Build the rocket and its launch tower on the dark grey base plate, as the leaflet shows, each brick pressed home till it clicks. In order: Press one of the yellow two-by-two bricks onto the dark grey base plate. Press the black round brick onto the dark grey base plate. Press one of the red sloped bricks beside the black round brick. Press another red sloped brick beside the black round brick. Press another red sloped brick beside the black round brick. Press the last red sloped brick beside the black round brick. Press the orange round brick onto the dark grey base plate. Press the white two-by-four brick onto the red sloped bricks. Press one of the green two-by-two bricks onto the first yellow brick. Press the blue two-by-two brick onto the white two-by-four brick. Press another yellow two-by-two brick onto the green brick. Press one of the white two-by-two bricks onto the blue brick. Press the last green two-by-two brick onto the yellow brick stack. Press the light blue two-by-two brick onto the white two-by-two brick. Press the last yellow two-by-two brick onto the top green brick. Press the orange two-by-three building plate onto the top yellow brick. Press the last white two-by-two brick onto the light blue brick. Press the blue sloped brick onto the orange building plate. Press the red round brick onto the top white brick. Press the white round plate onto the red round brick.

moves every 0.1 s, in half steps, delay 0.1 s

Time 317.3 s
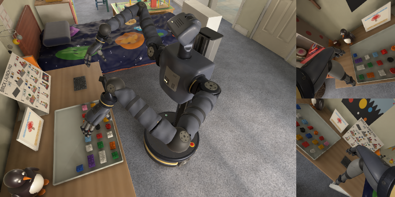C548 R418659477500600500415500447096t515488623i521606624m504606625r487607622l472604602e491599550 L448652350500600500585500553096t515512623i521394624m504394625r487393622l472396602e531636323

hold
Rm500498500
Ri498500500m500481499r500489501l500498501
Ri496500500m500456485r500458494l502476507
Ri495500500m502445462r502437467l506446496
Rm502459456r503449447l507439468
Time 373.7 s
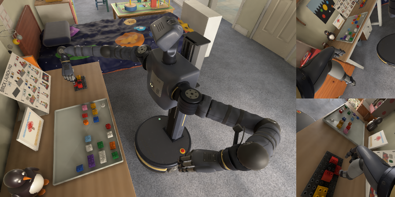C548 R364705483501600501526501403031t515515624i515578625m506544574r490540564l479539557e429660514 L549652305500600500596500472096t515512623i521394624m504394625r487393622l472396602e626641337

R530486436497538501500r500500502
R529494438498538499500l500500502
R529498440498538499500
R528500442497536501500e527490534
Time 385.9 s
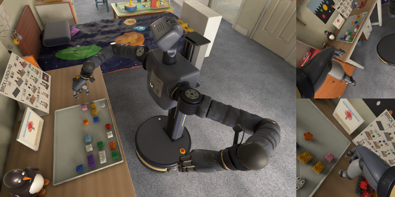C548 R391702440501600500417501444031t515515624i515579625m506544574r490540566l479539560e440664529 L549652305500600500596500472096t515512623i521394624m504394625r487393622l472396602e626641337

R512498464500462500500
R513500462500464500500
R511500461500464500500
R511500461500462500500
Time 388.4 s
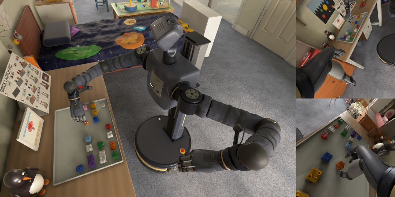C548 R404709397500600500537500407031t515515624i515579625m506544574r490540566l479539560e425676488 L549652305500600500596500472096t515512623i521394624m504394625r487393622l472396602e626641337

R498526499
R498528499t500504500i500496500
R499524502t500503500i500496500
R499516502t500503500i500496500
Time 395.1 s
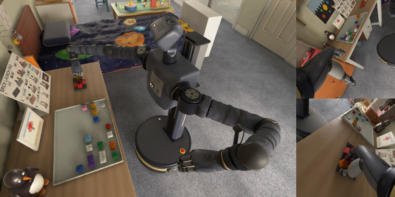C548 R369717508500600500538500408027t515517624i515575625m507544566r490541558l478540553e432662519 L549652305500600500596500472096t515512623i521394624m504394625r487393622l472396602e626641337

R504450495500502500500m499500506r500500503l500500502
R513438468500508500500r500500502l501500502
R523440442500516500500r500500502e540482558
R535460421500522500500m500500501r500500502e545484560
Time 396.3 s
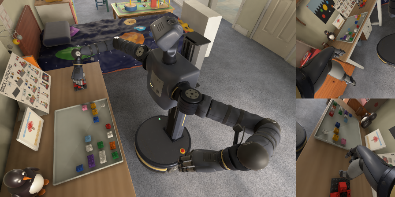C548 R388702465500600501499501400031t515515624i515578625m506543574r490540566l479539559e446656537 L549652305500600500596500472096t515512623i521394624m504394625r487393622l472396602e626641337

R542500400498530499500
R540500399497530501500e477518473
R542500400497530501500e470522463
R542498400498530499500
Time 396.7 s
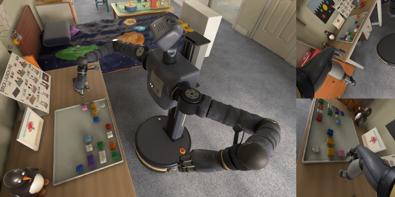C548 R397702444500600501478501402031t515515624i515578625m506543574r490540566l479539559e443660533 L549652305500600500596500472096t515512623i521394624m504394625r487393622l472396602e626641337

R542500400500530500500
R542500400500530500500
R542500400498532499500
R541500402498532499500
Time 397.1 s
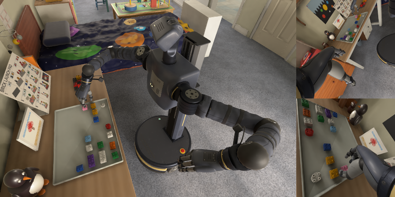C548 R406702422500600501457501410031t515515624i515578625m506543574r490540566l479539559e435668520 L549652305500600500596500472096t515512623i521394624m504394625r487393622l472396602e626641337

R541500402500530500500
R542500400500530500500
R542500400500530500500
R544500401500528500500
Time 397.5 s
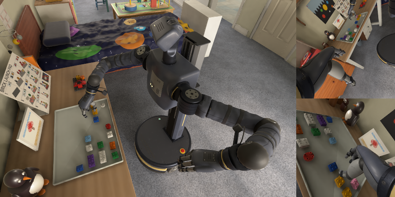C548 R415702400501600500437501422031t515515624i515578625m506543574r490540566l479539559e428677497 L549652305500600500596500472096t515512623i521394624m504394625r487393622l472396602e626641337

R543498403499528502500e494512372
R543500403499528502500e505506373
R542500400500528500500e513502372
R542500400500526500500e520494376
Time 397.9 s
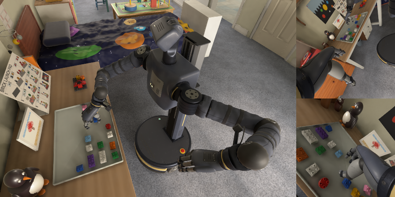C548 R425702379500600500422500437031t515515624i515578625m506543574r490540566l479539559e427681469 L549652305500600500596500472096t515512623i521394624m504394625r487393622l472396602e626641337

R543500403500524500500e520474384
R543500403500524500500e530470386
R541504402499524502500e541474391
R539514408499522502500e539464401
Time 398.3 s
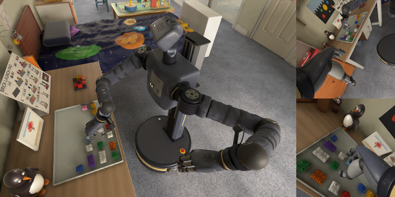C548 R434702358501600501412501453031t515515624i515578625m506543574r490540566l479539559e432677443 L549652305500600500596500472096t515512623i521394624m504394625r487393622l472396602e626641337

R536522419500518500500e534452418
R522530446498512499500e521462450
R510532476e507480479
R502524494498502499500e499492496
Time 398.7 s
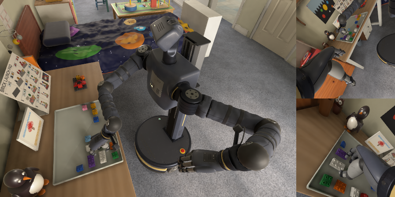C548 R441706340500600501406501466031t515515624i515578625m506543574r490540566l479539559e439668426 L549652305500600500596500472096t515512623i521394624m504394625r487393622l472396602e626641337

Re500500500
hold
hold
R499514504t500504500i500496500e494494504
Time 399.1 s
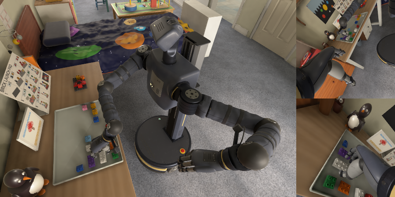C548 R442709340501600500406501467031t515515624i515578625m506543574r490540566l479539559e440668425 L549652305500600500596500472096t515512623i521394624m504394625r487393622l472396602e626641337

R498526506t500505500i500495500e492490506
R496528505e494496504
R499524502t500504500i500496500
R500516500t500503500i500496500
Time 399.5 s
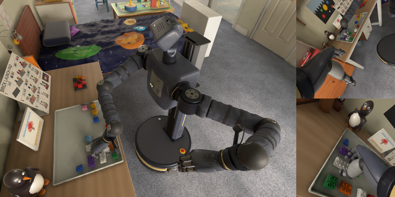C548 R441714340500600500406500467025t515519624i515574625m506543574r490540566l479539559e439667426 L549652305500600500596500472096t515512623i521394624m504394625r487393622l472396602e626641337

R500510500t500503500i500496500
Rt500503500i500496500
Rt500503500i500496500
Rt500504500i500496500
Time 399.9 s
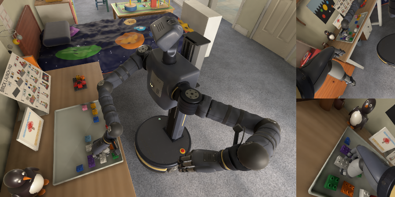C548 R441716340501600500406501467020t515522624i515570625m506543574r490540566l479539559e439668426 L549652305500600500596500472096t515512623i521394624m504394625r487393622l472396602e626641337

Ri500496500
Rt500504499i500495499
Rt501518495i502481494m500500498r500500498l500501498
R500496500t503531489i505470488m500500497r500500497l501500497
R499474502t504534486i506467485m500500497l501501497e492478499
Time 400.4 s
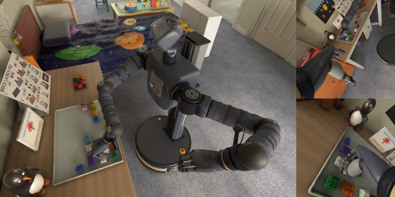C548 R441716340501600500406501467015t515525624i515567625m506543573r490540565l478539558e439668426 L549652305500600500596500472096t515512623i521394624m504394625r487393622l472396602e626641337

R497450508t503535486i506466485m500500497r500500497l501501497e482456503
R485438533m500500497r500500497e466452525
R471442562m500500497l500500498e452464554
R459460585500498500500t504534486m500500497r500500497l500500498
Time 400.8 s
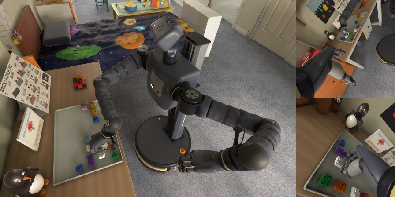C548 R439706345500600500406500467013t514527624i517566625m506544569r490540561l479540555e435661428 L549652305500600500596500472096t515512623i521394624m504394625r487393622l472396602e626641337

R453480596
R452492600t506534486m500500497r500501497l500501498
R452498600e463500604
R452500600m500500497l500501498e469492606
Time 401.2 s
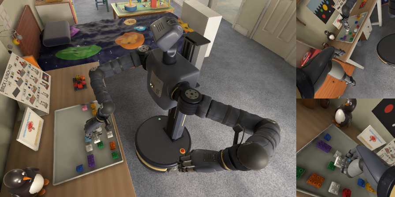C548 R429702365500600499406500466013t514527624i517566625m506544566r490541558l479541552e424659447 L549652305500600500596500472096t515512623i521394624m504394625r487393622l472396602e626641337

R452500600503498499500t506534486m500501498r499501499
R452500600
R452500598
R452500598500498500500t506534486r500502499
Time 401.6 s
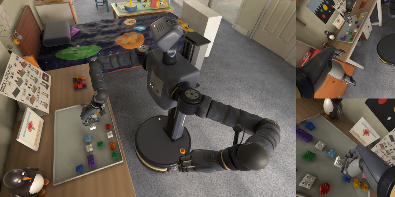C548 R418702387500600500406500465014t515527624i517566625m506544563r490542557l478541551e419658471 L549652305500600500596500472096t515512623i521394624m504394625r487393622l472396602e626641337

R454500600
R452500600
R452500598
R452500598501498498500
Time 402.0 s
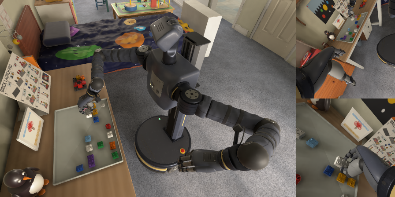C548 R408702408500600500407500464014t516527624i517566625m506544563r490543556l478541551e421657495 L549652305500600500596500472096t515512623i521394624m504394625r487393622l472396602e626641337

R452500600
R452500600
R454500600e550474589
R452500600
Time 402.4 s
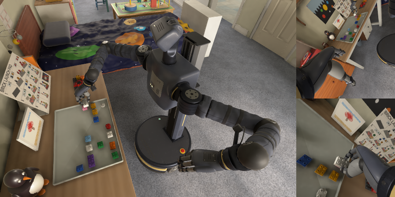C548 R398702430501600500407501463014t516527624i517566625m506544563r490543556l478541551e429655518 L549652305500600500596500472096t515512623i521394624m504394625r487393622l472396602e626641337

R452500598500498500500
R452500598
R452498600
R454500600
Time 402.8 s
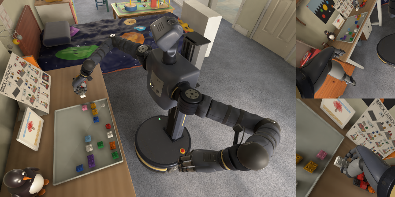C548 R387702451501600500407501462014t516527624i517566625m506544563r490543556l478541551e441649533 L549652305500600500596500472096t515512623i521394624m504394625r487393622l472396602e626641337

R452500598
R452500598499498502500
R452500598
R455502597
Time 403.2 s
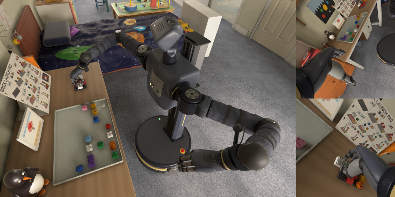C548 R377702473501600500408501461014t516527624i517566625m506544563r490543556l478541551e451646542 L549652305500600500596500472096t515512623i521394624m504394625r487393622l472396602e626641337

R458506587502500501500
R470512566
R480516540
R492512518500500500500t506534486
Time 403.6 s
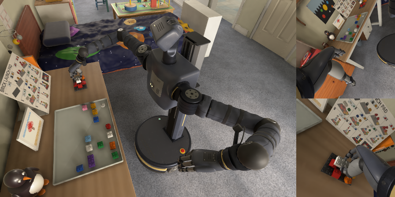C548 R369704489501600500408501461014t516527624i517566625m506544563r490543556l478541551e455644545 L549652305500600500596500472096t515512623i521394624m504394625r487393622l472396602e626641337

R498504506
hold
hold
R498510499502498501500
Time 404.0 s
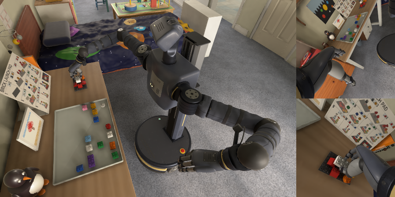C548 R368705491501600500408501461014t518526624i517566625m506544563r490543556l478541551e455644545 L549652305500600500596500472096t515512623i521394624m504394625r487393622l472396602e626641337

R497522501504498501500
R497526501504498501500
R500522500
R500514500
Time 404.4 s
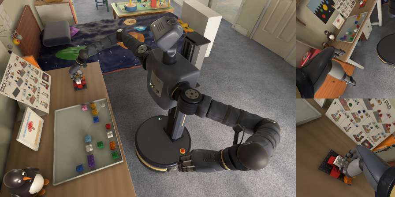C548 R367709491500600502408501460014t518526624i517566625m506544563r490543556l478541551e454645545 L549652305500600500596500472096t515512623i521394624m504394625r487393622l472396602e626641337

R500510500
R500512500
R501514498
R500520500
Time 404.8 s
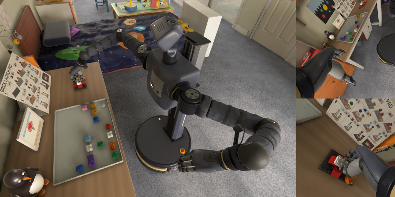C548 R367711491499600502408500460014t518526624i517566625m506544563r490543556l478541551e454645545 L549652305500600500596500472096t515512623i521394624m504394625r487393622l472396602e626641337

R500526500
R500530500
R499534502t501535486
R499532502
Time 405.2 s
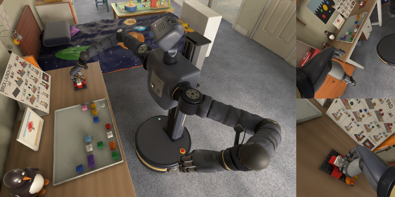C548 R367712491499600502408500460014t518526624i517566625m506545563r490543556l478541551e454645544 L550652305499600500596501472096t515512623i521394624m504394625r487393622l472396602e626641337

hold
L496498501
hold
R499526502t502527491i503474490
R499518502t501509498i501491498
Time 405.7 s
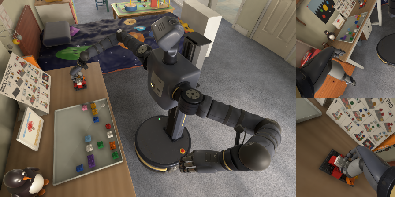C548 R367712491499600502408499460014t517526624i517566625m506545563r490543556l478541551e453645544 L550652305499600500596501472096t515512623i521394624m504394625r487393622l472396602e626641337

R499510502t500499500i500501500 L491498501
R499506504t500498500i501502500 L493498502
R499502502t500497500i501503500
Rt500497500i501504500
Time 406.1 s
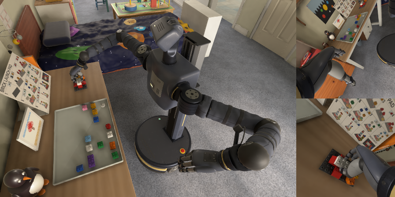C548 R367712491500600502408501460018t517523624i516567625m506544563r490543556l478541551e453645544 L549652305500600500596500472096t515512623i521394624m504394625r487393622l472396602e626641337

R500498500t499490500i499512501m500499505r500498504l500500503
R500498500t499492500i499511500m500500506r500499503l500499503
R500492500t499495500i499506500m500500506r500498507l501498506
R504474495m500500506r500499504l500499504
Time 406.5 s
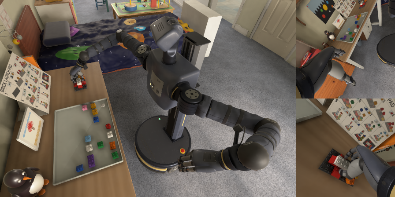C548 R367712491500600502408501460030t516516624i516578626m506544567r490542559l478541553e453645544 L549652305500600500596500472096t515512623i521394624m504394625r487393622l472396602e626641337

R510456484i499499500m500499505r500500504l500500503
R523456455r500500502l500500502
R535464427t500501500r500500502
R543480411r500500502
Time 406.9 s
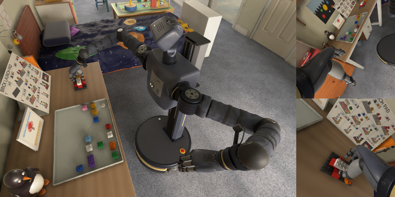C548 R370705487500600502408501460031t515514624i515578625m506543573r490541564l478540557e454644545 L549652305500600500596500472096t515512623i521394624m504394625r487393622l472396602e626641337

R546492406r500500502l500500501
R549498405r500499501e467508478
R547500404498500499500e461508470
R546500406
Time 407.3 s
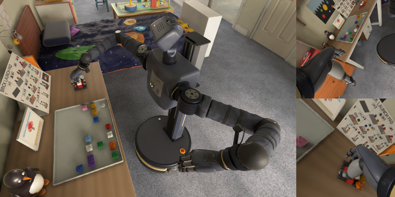C548 R380702467500600502408501460031t516515624i515578625m506543574r490541566l478540559e449646541 L549652305500600500596500472096t515512623i521394624m504394625r487393622l472396602e626641337

R548502406
R547500404
R547500404500502500500
R548500406
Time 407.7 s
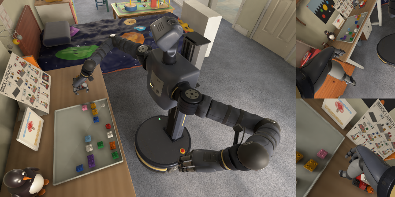C548 R390702446500600502408500460031t516515624i515578625m506543574r490540566l478540559e440650532 L549652305500600500596500472096t515512623i521394624m504394625r487393622l472396602e626641337

R548500406498500499500
R546500406e451518418
R546502406e453514413
R547500404e456512403
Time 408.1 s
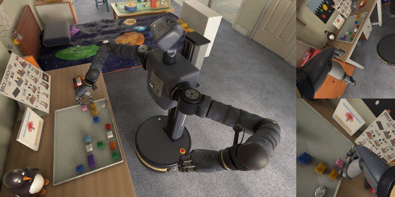C548 R401702426500600501408500461031t516515624i515578625m506543574r490540566l478540559e429655516 L549652305500600500596500472096t515512623i521394624m504394625r487393622l472396602e626641337

R549500405
R548500406
R546500406500502500500
R546500406
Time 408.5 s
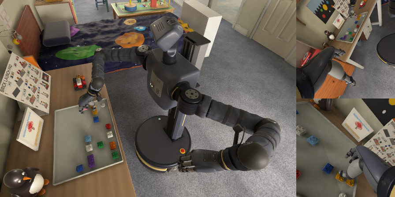C548 R411702405500600501408500461031t516515624i515578625m506543574r490540566l478540559e421658495 L549652305500600500596500472096t515512623i521394624m504394625r487393622l472396602e626641337

R548500406498500499500e493504390
R548500406
R546500406
R546502406
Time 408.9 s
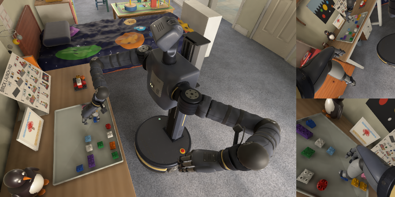C548 R422702385500600500408500461031t516515624i515578625m506543574r490540566l478540559e419660471 L549652305500600500596500472096t515512623i521394624m504394625r487393622l472396602e626641337

R548504406
R546514412e527504406
R539524422e529506421
R525530451e522512453
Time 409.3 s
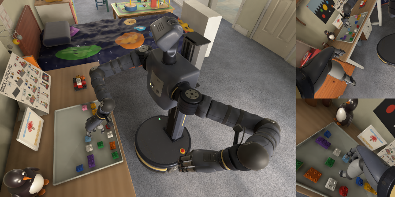C548 R432703365500600501408501461031t516515624i515578625m506543574r490540566l478540559e424662449 L549652305500600500596500472096t515512623i521394624m504394625r487393622l472396602e626641337

R511532479
R501522496
R500508500
hold
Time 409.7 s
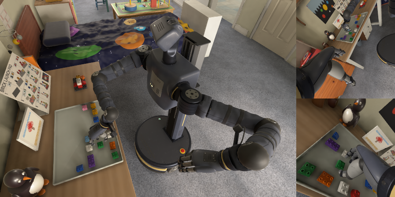C548 R435709358500600501408500461031t516515624i515578625m506543574r490540566l478540559e427664442 L549652305500600500596500472096t515512623i521394624m504394625r487393622l472396602e626641337

hold
R499514504t499504500i500496500
R496526505t499505500i500495500
R497528503i500495500
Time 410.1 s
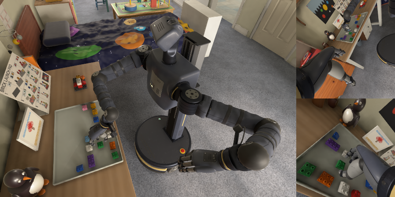C548 R435710358500600500408500461029t515516624i515577625m506543574r490540566l478540559e427665443 L549652305500600500596500472096t515512623i521394624m504394625r487393622l472396602e626641337

R499524502t500504500i500495500
R500518500t500503500i500495500
R500510500t500503500i500495500
R500504500t500503500i500495500
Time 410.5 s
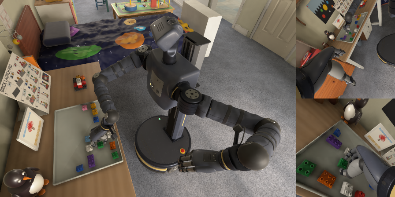C548 R435716358500600500408500461021t515521624i515571625m506543574r490540566l478540559e428668444 L549652305500600500596500472096t515512623i521394624m504394625r487393622l472396602e626641337

Rt500504500i500495500
Rt500504500i500495500
Rt501505499i501494498
Rt502519495i503481494m500500498r500501498l501500499
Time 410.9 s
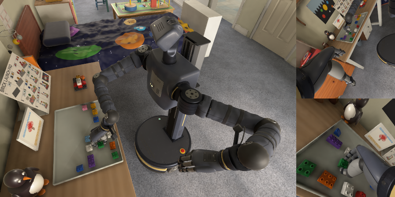C548 R435716358500600500408500461017t515524624i515567626m506543574r490540566l478540559e428668444 L549652305500600500596500472096t515512623i521394624m504394625r487393622l472396602e626641337

Rt503531489i505469487m500500497r500500497l501500497
R499496502t504535486i506467485m500500497r500500497
R499474502t504535486i505466484m500500497r500500497
R496448507m500500497r500500497l500500498
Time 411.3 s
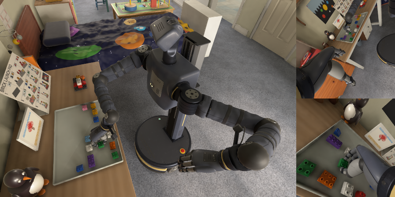C548 R435716358500600500408500461014t515526624i515565625m506543571r490540563l479540556e428668444 L549652305500600500596500472096t515512623i521394624m504394625r487393622l472396602e626641337

R485438533m500500497r500500497l501501498e478466528
R470442564m500500497r500500497l501501498e467464561
R459460585m500500497r500501497l500501498
R453480596
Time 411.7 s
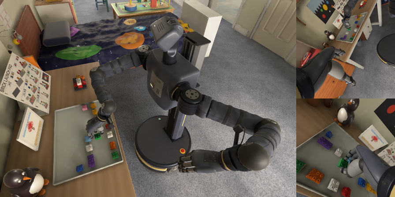C548 R431703367500600500408500461014t515526624i516565625m506543567r490540559l479541554e424662450 L549652305500600500596500472096t515512623i521394624m504394625r487393622l472396602e626641337

R452494600m500500497r500501498l500500498
R452500600e488490612
R452500600
R452500600m500502499r499501499l500501499
